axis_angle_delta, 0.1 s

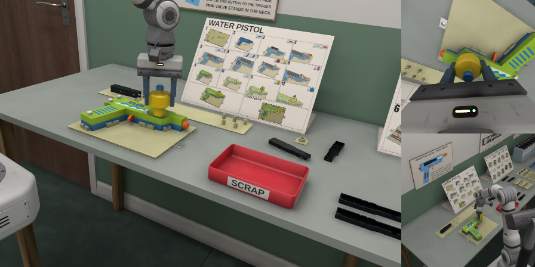R 501 -143 77, 1 1 -100, -60 80 0, 56. Base. Camera -129 -692 397, 75 49 -44, 57 -82 8

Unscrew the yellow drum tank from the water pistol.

position: 0.0 -0.2 0.0; rotation: -0.05 -0.02 1.00 28.5; gripper: 4.4
base: 0.0 0.0 0.0
